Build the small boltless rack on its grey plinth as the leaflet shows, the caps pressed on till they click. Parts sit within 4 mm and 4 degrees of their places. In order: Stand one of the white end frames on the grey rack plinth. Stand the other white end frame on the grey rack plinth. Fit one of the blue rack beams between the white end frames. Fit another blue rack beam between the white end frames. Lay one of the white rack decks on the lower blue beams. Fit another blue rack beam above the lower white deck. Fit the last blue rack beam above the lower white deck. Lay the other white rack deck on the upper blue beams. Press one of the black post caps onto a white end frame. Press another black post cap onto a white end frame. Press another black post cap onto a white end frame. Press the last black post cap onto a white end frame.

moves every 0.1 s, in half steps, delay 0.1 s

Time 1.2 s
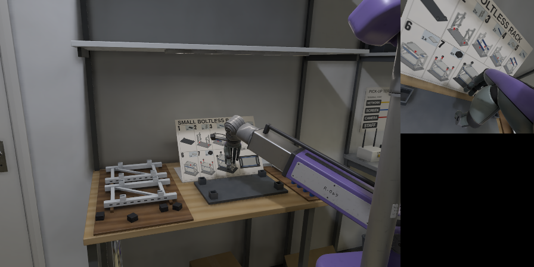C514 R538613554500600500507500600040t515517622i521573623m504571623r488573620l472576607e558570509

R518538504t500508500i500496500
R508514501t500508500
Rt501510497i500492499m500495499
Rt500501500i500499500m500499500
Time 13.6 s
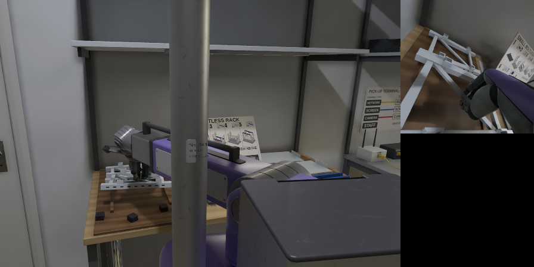C514 R444609512500600500521500598005t517540621i521562622m504558622r488555619l473558608e460559465

R503496499
hold
hold
Rt499518492
hold
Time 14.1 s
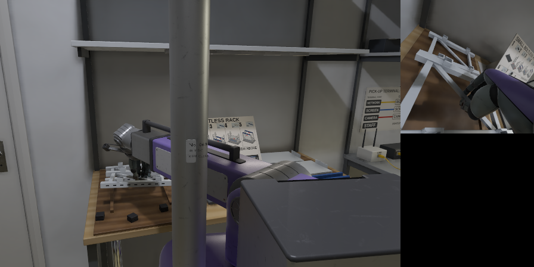C514 R444609512500600500521500598005t517540621i521562622m504558622r488555619l473558608e460559465

hold
R501496496
hold
hold
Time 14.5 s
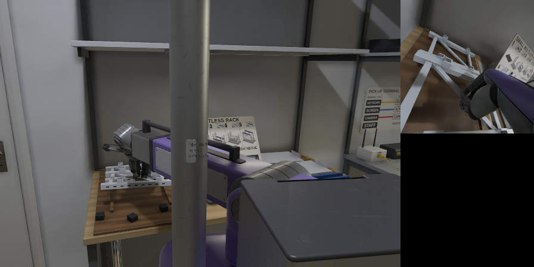C514 R444609512500600500521500598005t516540621i521562622m504558622r488555619l473558608e460559465

hold
R518490502498492495500
R538486507496484488500
R557480512495476483500
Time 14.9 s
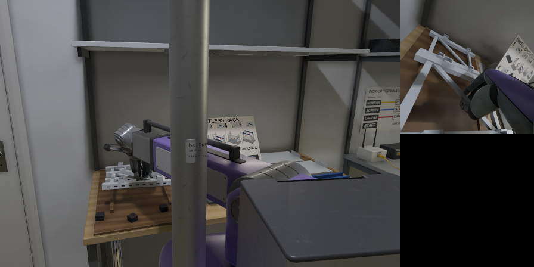C514 R448608512504600499516501599005t516540621i521562622m504558622r488555619l473558608e462558466

R567478513495470479500t498518491r500499500
R575476516493466476500
R577478516494466475500
R576478514494466475500
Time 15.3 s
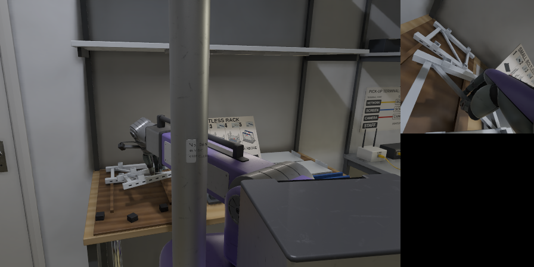C514 R463604516521598497493504600005t515540621i521561622m504559623r488556620l473558608e473554470

R578476514494466475500
R576476514494466475500
R576478514494466475500
R576478514494466475500
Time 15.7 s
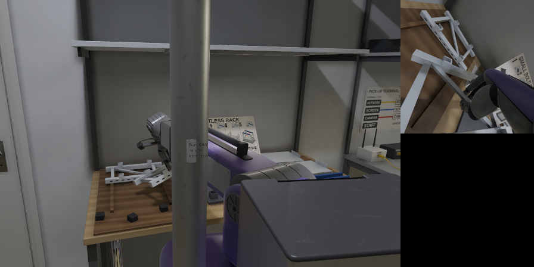C514 R477601519536593500473511596005t515540621i521561622m504559623r488556620l473558608e482552472

R578476513494466475500
R578478513492466476500
R576478512490466475500
R574480513490466475500
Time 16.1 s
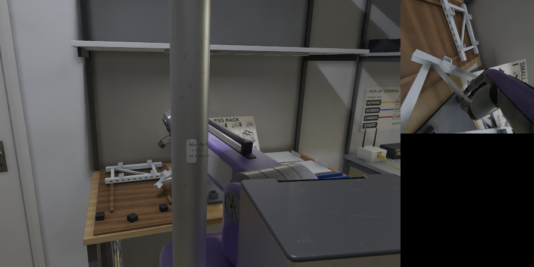C514 R495596523553584507451525584005t515540621i521561622m504559623r488556620l473558608e496548476

R576478514490466475500
R576480514487466476500
R573480515485468476500t499517492m501491496
R573480515483468475500
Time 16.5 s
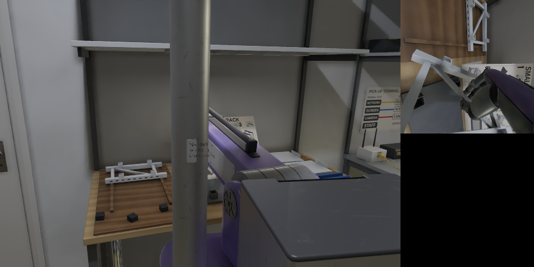C514 R509593526563576513439539569005t515540621i521562622m504559623r488556620l473558608e503545479

R571480514483470475500
R569482514481470476500
R567482513479472476500
R565482514477474475500
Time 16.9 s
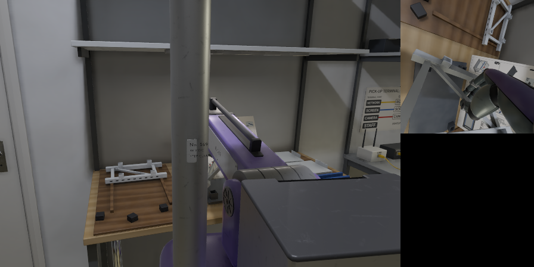C514 R526589530573565520434560546005t516540621i521562622m505559623r488556620l473558608e514542487

R565484514476474477500
R562484516474474476500
R560484515474476476500
R557486514473478476500
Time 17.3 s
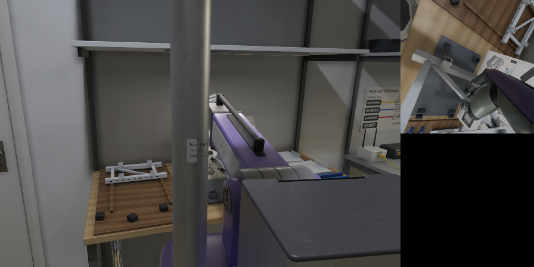C514 R539586534580556523440577522005t516540621i521562622m505559623r488556620l473558608e520539495

R557486514473480476500
R552488514470482477500
R550488513468482476500
R548488515468484476500
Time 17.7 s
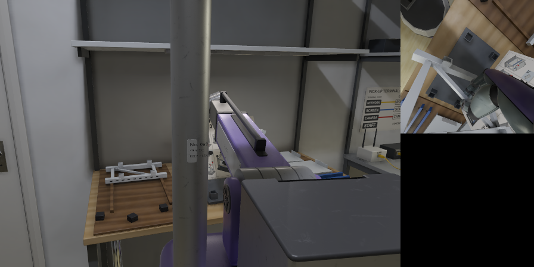C514 R550584538585547524453588496005t516540621i521562622m505559623r488556620l473558608e523539505

R544490513468486476500
R542490513468488476500
R540490512466488475500t498516493m500490495r500498499
R538492511466488475500
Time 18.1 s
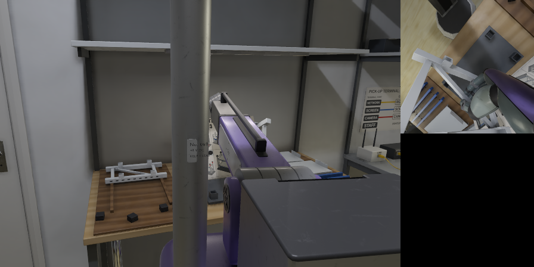C514 R559582541590537523470591471005t515540621i521562622m505559623r487556620l473558608e524542516

R536494513466490475500
R536492513467492474500
R536492513467492474500
R537494511466492475500
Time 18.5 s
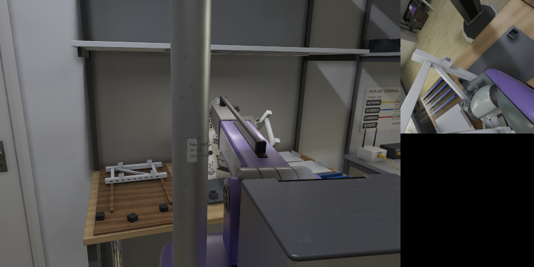C514 R567581544594525522490585448005t515540621i521562622m505559623r487557620l473558608e525548525

R537492511466492475500
R537492511466492475500
R535494510466492475500
R535494510466490475500
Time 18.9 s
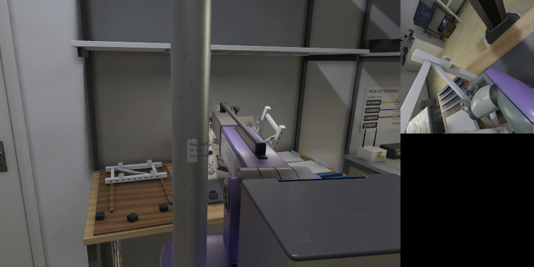C514 R575579547596514523507569428006t515540621i521562622m505559623r487557620l473558608e526556532

R537494511466490475500
R535496510468492476500
R533502509470492477500
R521518505480494485500
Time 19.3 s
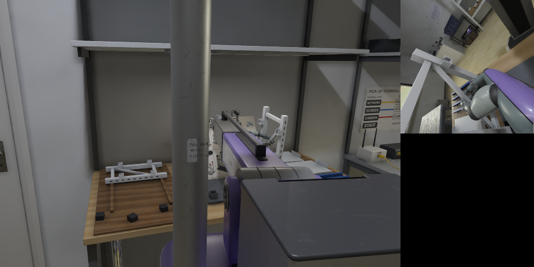C514 R582579550596503527522548415006t515539621i521561622m505559623r487557620l473558608e529566536

R512530502490496492500
R504522499497500497500
hold
R501498498500500500500
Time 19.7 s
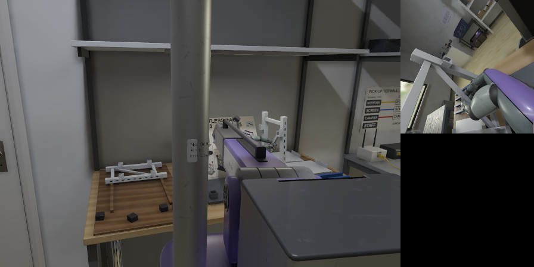C514 R583583550596501528525543413006t514539621i521561622m505559623r487557620l473558608e530572537

hold
hold
Rt500517493
hold
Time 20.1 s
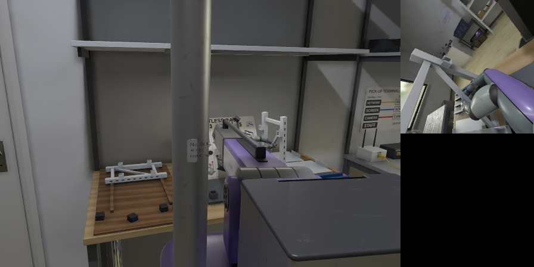C514 R583584550596501529525543413006t515539621i521561622m505558623r487557620l473558608e530572536

R499496496
hold
hold
R501496498
hold
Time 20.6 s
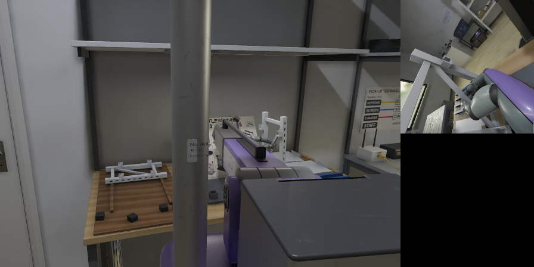C514 R583583550596501529525543413006t515539621i521561622m505558623r487557620l473558608e529572536

hold
R501502503501500503500
R501508504502500507500
R500510506502502507500
R501506504502502507500
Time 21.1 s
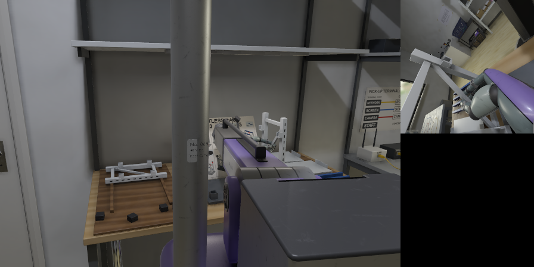C514 R583585551596504528523545414006t515539621i521561622m505558622r487557620l473558608e530572537

R501502503t501517493i500488497
hold
hold
hold
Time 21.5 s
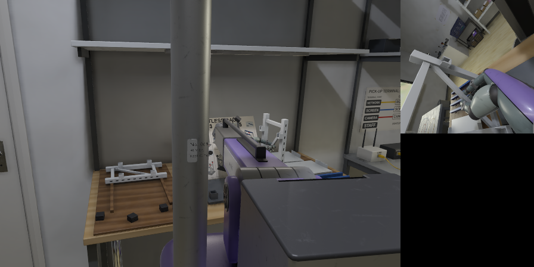C514 R583586552596505528522546414006t515539621i522561622m505558622r487557620l473558608e530572538

R501508498
R501518496502498501500
R501514496
R501506498500500500500
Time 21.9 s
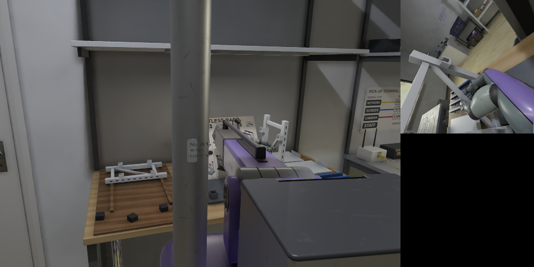C514 R583588552596505529523546414006t516538622i522559622m505557622r487555619l473558608e530573538

Rt500520491i499491497r500498499
hold
hold
R501494498500500500500
R501486498501500498500
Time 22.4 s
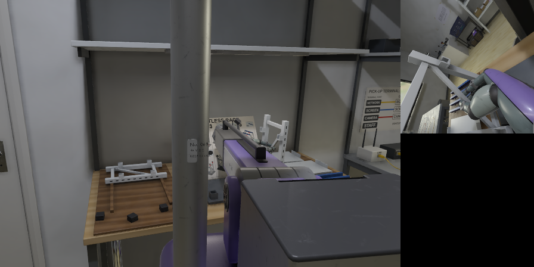C514 R583588552596505528523546414005t517538622i522560622m505557622r487555619l473558608e530574538

R501488496501500496500
R499492496502500494500i499489497
R501494496502500494500
R501496498
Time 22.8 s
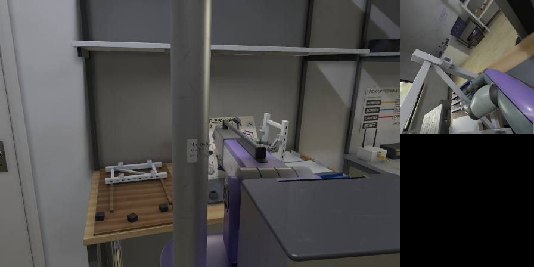C514 R583587552596502528524546415005t516539622i521561622m505558622r487555619l473558608e529574538

hold
hold
Rt499518491i500488496
R501496498498500499500
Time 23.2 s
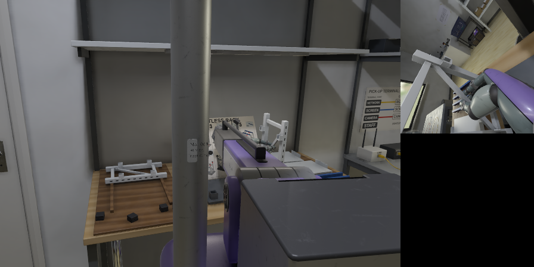C514 R583587552596501528525546415005t516539622i521561622m505558622r487555619l473558608e529574538

R501496498494500500500
R501496498492500499500
R501496498
hold
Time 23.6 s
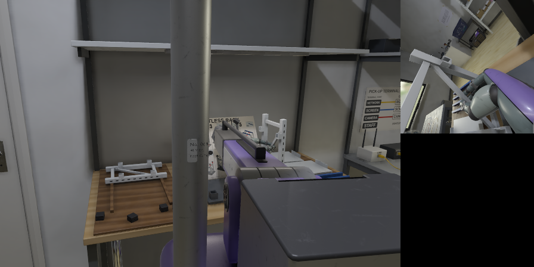C514 R583587552596502528525543413005t515538621i521560622m505557622r487555619l473558608e529575538

hold
R501500496504500501500
R501504496505500504500
R501508496505500504500
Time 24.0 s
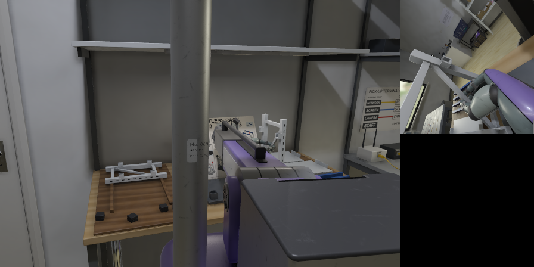C514 R583587552596502528525544414005t515538621i521560622m505557622r487555619l473558608e529574538

R503510499
R503506499
hold
hold
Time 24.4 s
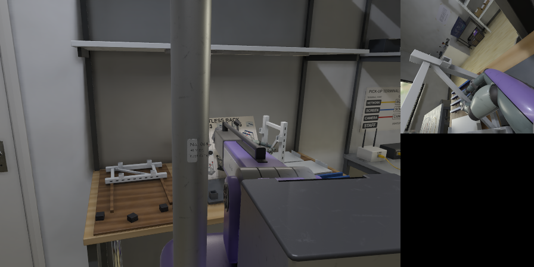C514 R583589552596503528524546414005t515538621i521560622m505557622r487555619l473558608e530575538

R501508498
R501520498t500518492i499489497m500492497
R501526498500498500500
R501522498
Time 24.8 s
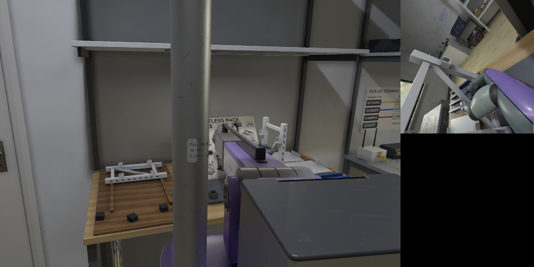C514 R583592552596503528524546414006t515538621i521560622m504558622r487555619l473558608e529579538

R501512498
hold
hold
R501502498t499514494i500492497m500494497
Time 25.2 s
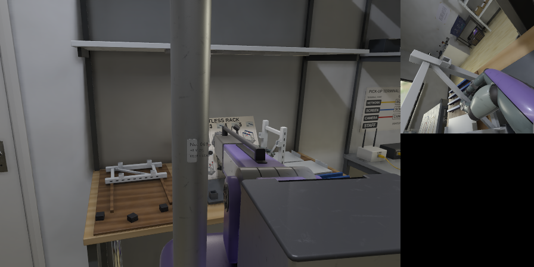C514 R583594552596502529525546414005t516538621i521560622m504557622r487555619l473558608e529580538

Rt500505498i500497499m500498499r500499500
Rt499500500i500501500m500501500r500501500
Rt499500500l500501500
Rt499500500i500501500m500501500r500502500l500502500
Rt499500499i500501500m500502500r500502500
Rt499498499i500503500m500503500r500504500l500504500
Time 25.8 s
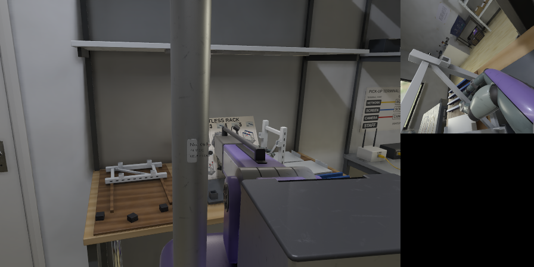C514 R583595552596503529525545414010t516535622i521561622m504559622r487557619l473559608e529581537

Rt499492499i500508500m500508500r500509500l501506500
Rt499489500i500509501m500508501r500510500l499512500
Rt500492501r500509500l499510500
Rt500497500m500503500
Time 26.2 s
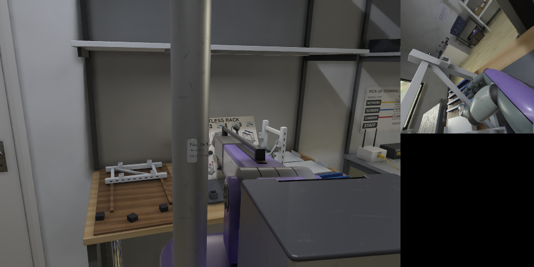C514 R583595552596503529525545414027t515526622i521570623m504567623r487567619l472569608e529581537

Ri500499500
R499496497t500501500
R484496492i500498500
R469496487
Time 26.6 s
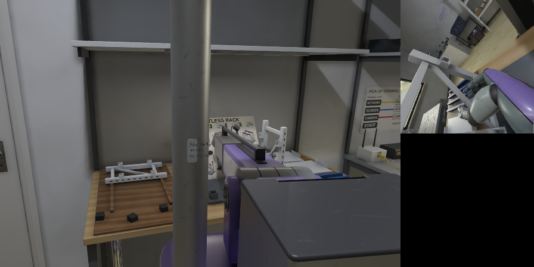C514 R581595551596503529525545414028t515526622i521569623m504568623r487569619l472572608e528580537

R462498487
R466498488
R477498492
hold
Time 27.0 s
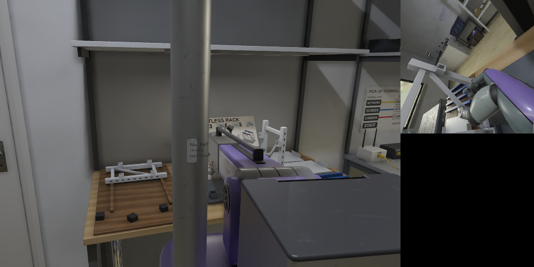C514 R574594549596502529525545414027t515526622i521569623m504568623r487569619l472572608e522580535

hold
hold
hold
R489500494506502506500
R475500491514504514500
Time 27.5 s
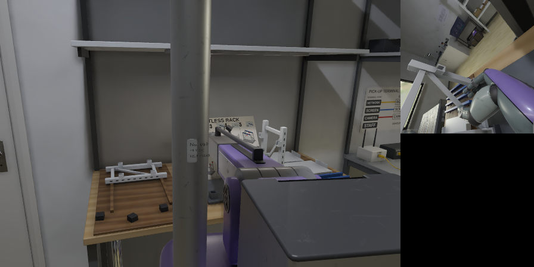C514 R574595549596504529524547415027t515526622i521569623m504568623r487569619l472572608e522580535

R459500490522506521500
R447502488527506526500
R441502486530506530500
R444504485532508530500
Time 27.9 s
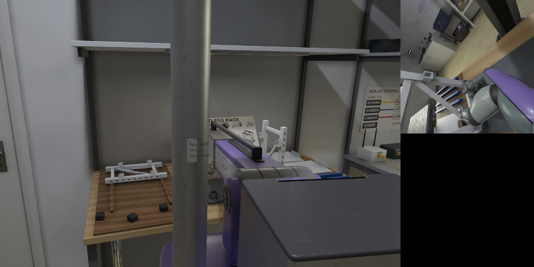C514 R563596546595515526511564424027t515526622i521569623m504568623r487569619l472572608e516571532

R444502485532508530500
R444502485532508530500
R444502485532506530500
R444504485530506530500
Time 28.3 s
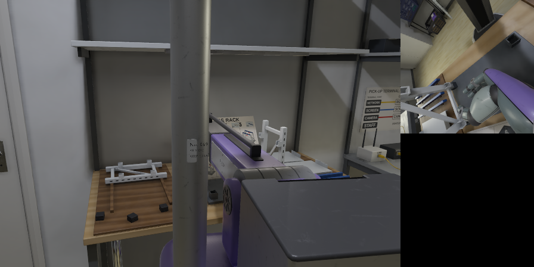C514 R551597544592529526492580441027t515526622i521569623m504568623r487569619l472572608e511562525

R442504484531508528500
R443504486532510528500
R443504488532510530500
R441502488532512530500
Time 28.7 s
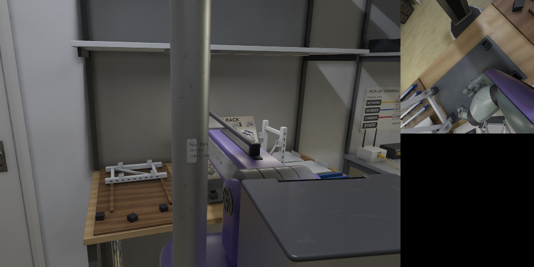C514 R538599541586541528471587461027t515526622i521569623m504568623r487569619l472572608e507555516

R440504490531514528500
R441504492529516527500
R440504496529516527500
R437504497531518528500
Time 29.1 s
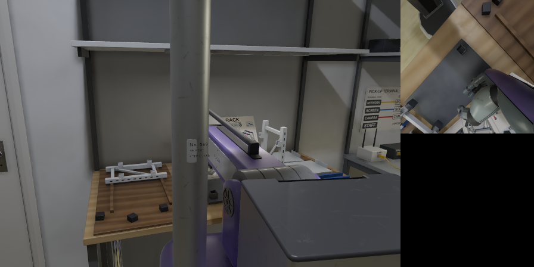C514 R525601540581552529451586483027t515526622i521569623m504568623r487569619l472572608e504552509

R437504497529520527500
R437504499527522526500
R438504502527524526500
R437504503527524526500
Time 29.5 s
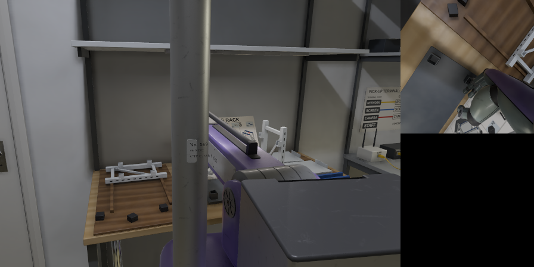C514 R513602539575560528437577505027t515526622i521569623m504568623r487569619l472572608e501551504

R437504505525526526500
R438504508523528525500
R439504510521528524500
R438504512519530524500
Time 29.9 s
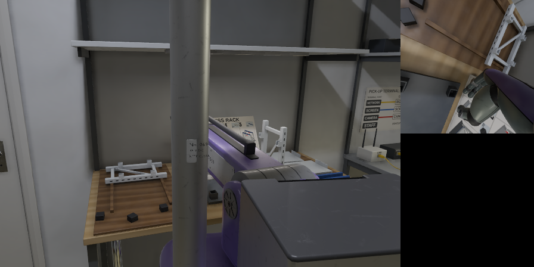C514 R497603541568569524427560534027t515526622i521569623m504568623r487569619l472572608e493552500

R438502514517532523500
R438502514517532523500
R442502516515532522500
R443502518514532522500
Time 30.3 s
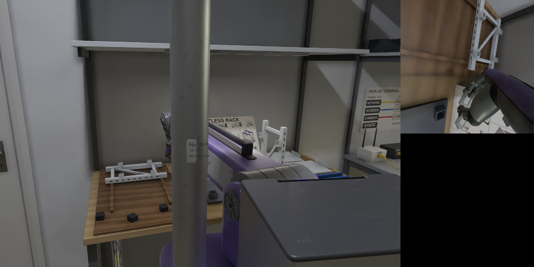C514 R484605544561577517430543557027t515526622i521569623m504568623r487569619l472572608e485553500

R444500521513534524500
R444500521511534523500
R446500521509536522500
R445502523509536522500
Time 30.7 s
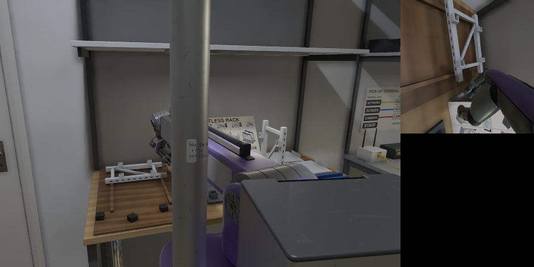C514 R471605548552585508441528576027t515526622i521569623m504568623r487569619l472572608e476554503

R445502523509536522500
R446500521507536522500
R446500521507536522500
R445500523507536522500
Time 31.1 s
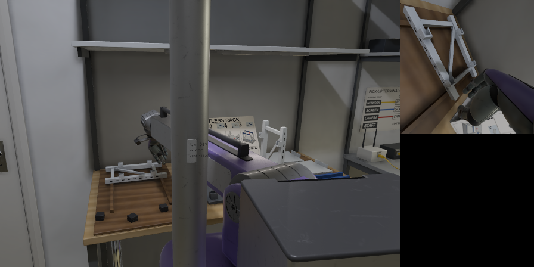C514 R459606553539592501460516590027t515526622i521569623m504568623r487569619l472572608e466555507

R447500524509536522500
R446500521509536522500
R447502519507536524500
R448500522507536524500
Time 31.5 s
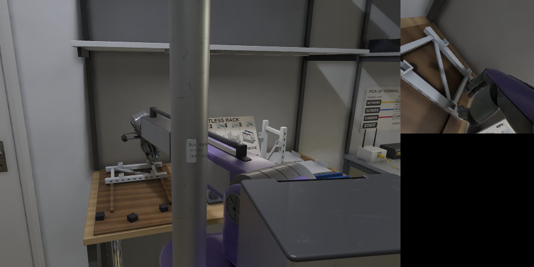C514 R446607557524597497484507598027t515526622i521569623m504568623r487569619l472572608e456556511

R446500521507536522500
R446500521507536522500
R448502520507536522500
R451506519508532520500
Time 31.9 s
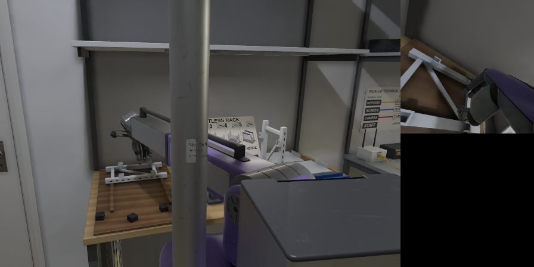C514 R435608562509600497506502600027t515526622i521569623m504568623r487569619l472572608e449557514

R464520511505522515500
R483532507504512508500
R496524501502506505500
R500508500501502503500
